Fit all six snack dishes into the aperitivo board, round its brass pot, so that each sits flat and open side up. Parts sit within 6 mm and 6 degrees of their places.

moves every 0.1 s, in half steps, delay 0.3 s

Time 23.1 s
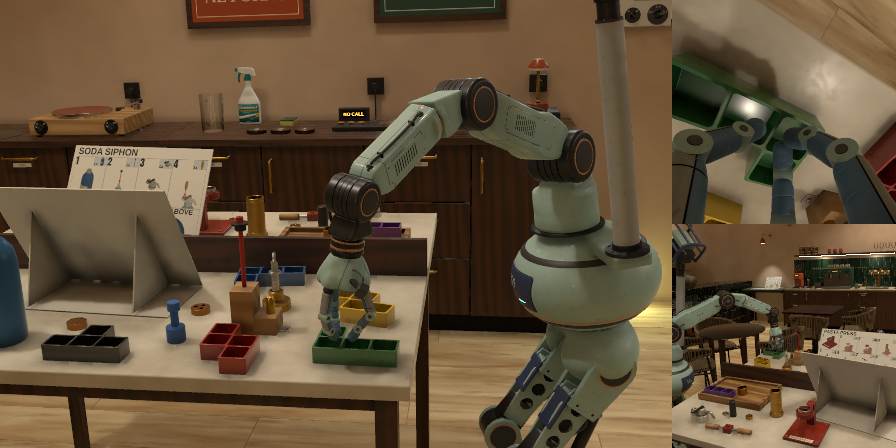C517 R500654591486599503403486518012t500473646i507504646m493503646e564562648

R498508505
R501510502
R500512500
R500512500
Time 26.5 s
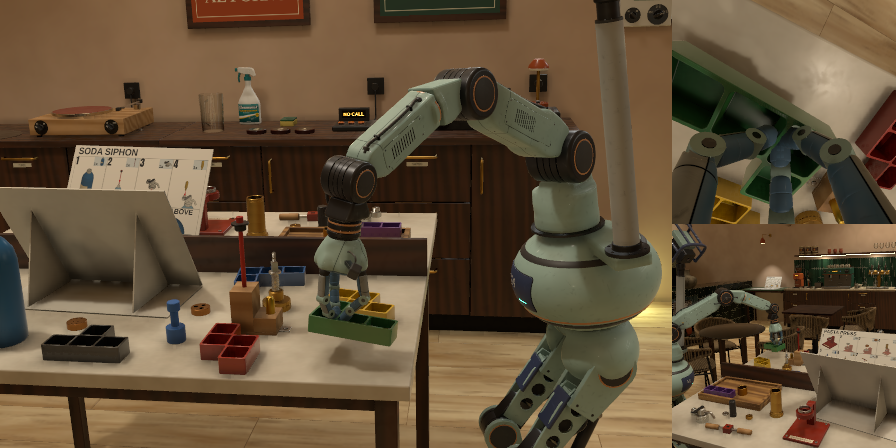C517 R499643593487599501405488529000t500485645i505500646m495499646e565555652

R490442608477550508500
R490456614477548508500
R490468619478548510500
R491476620479548512500
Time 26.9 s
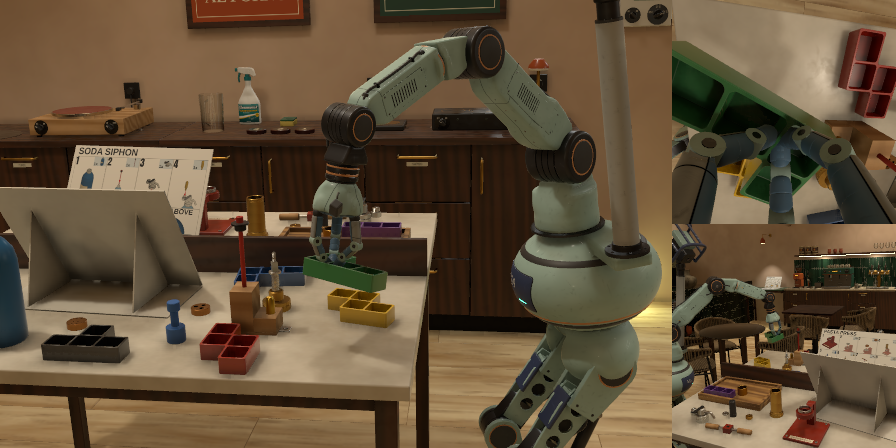C517 R498623609483598491420491559000t500485644i505500646m495499646e571536668

R491482620482546513500t500518489
R492486622483546512500
R496488622485548511500
R502488620486548508500
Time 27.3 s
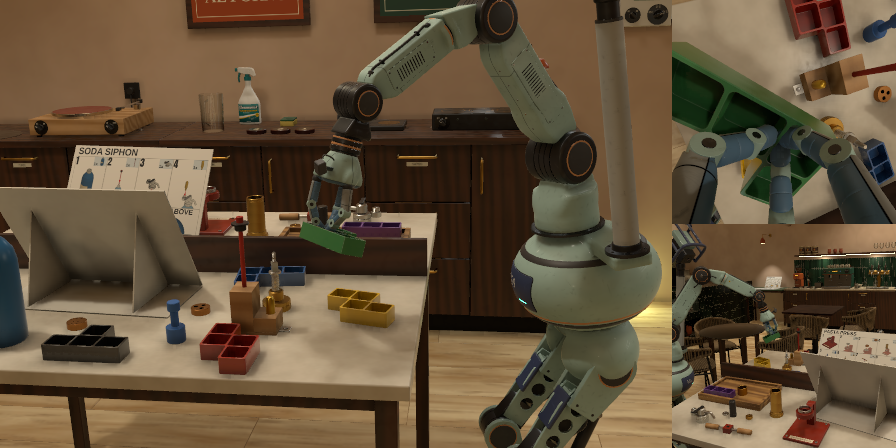C517 R495616634470594483447499585000t500485644i505500646m495499646e581521685

R506488620487548506500
R510488619486550504500t500518490
R514488619487552499500
R521486618489552494500
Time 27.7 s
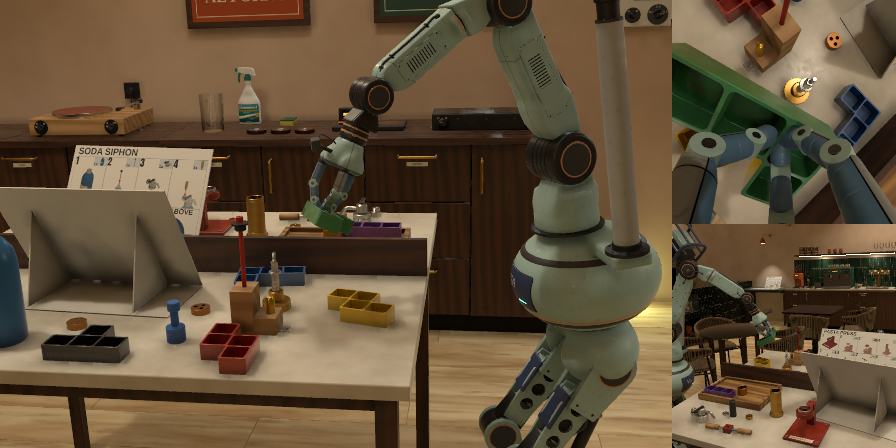C517 R494613661456588484480507598000t500485644i505500646m495499646e591514697

R528486615489552490500
R532486615489554485500
R540486613491554480500
R547486608490556478500
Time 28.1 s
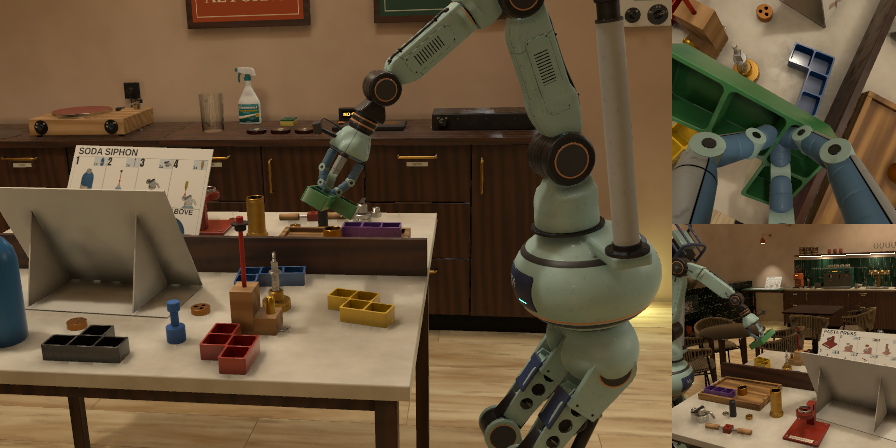C517 R497611687452587493518518597001t500485645i505500646m495499646e600511703

R553486608489558472500
R556488604490558467500
R558496603487560466500
R557508602485560467500
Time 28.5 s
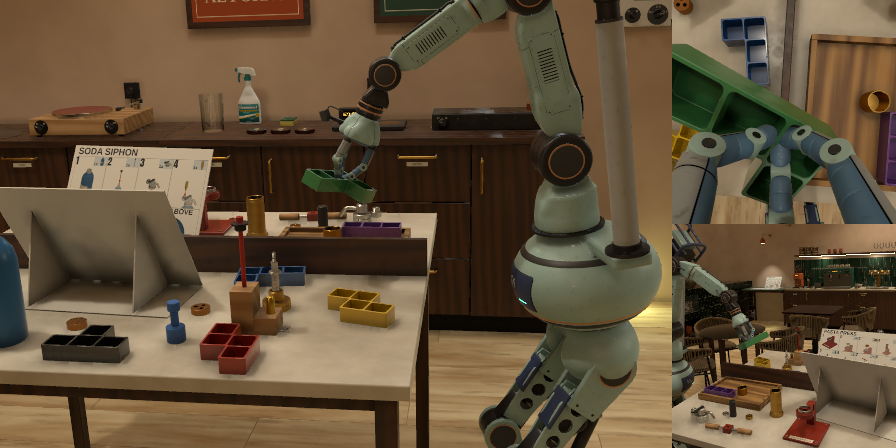C517 R506608712462593503558521579001t500485645i505500646m495499646e606509706

R556526600486562469500
R552546591487560471500
R543574575490556474500
R532596556492550477500
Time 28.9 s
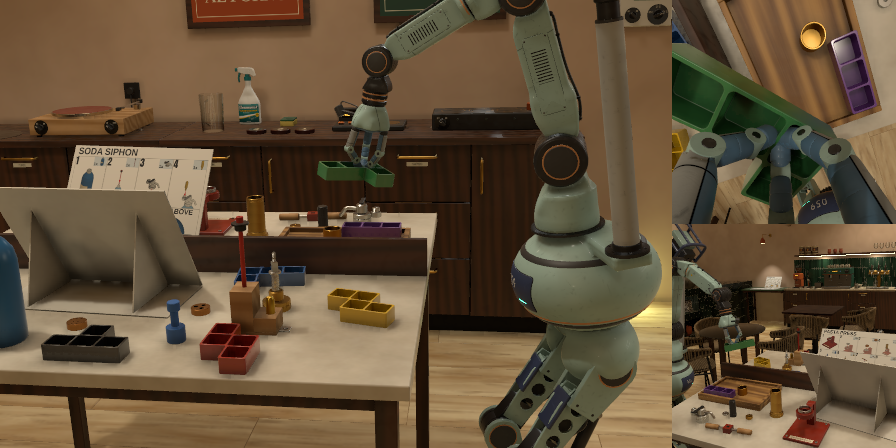C517 R520608735487599505590510543001t500485645i505500646m495499646e603510709

R517604532495538485500i470486474
R506600513499526492500
R503586501500518496500
R500564500501512497500
